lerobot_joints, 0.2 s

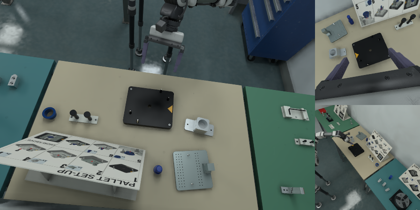R joints -76 93 69 117 101 80 -40, 759 124 248, 59 -2 -81, -4 -100 0, 110. Torso joints 623. Base. Camera 1173 140 777, -43 2 -90, -20 97 11
{"j1.pos": -75.9, "j2.pos": 92.7, "j3.pos": 68.8, "j4.pos": 117.5, "j5.pos": 100.9, "j6.pos": 80.0, "j7.pos": -40.3, "grip.pos": 100, "t1.pos": 623.4, "forward.pos": 0.0, "left.pos": 0.0, "turn_left.pos": 0.0}

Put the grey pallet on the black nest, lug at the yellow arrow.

{"j1.pos": -76.5, "j2.pos": 92.4, "j3.pos": 70.7, "j4.pos": 115.3, "j5.pos": 108.0, "j6.pos": 79.5, "j7.pos": -46.6, "grip.pos": 100, "t1.pos": 624.0, "forward.pos": 0.0, "left.pos": 0.0, "turn_left.pos": 0.0}
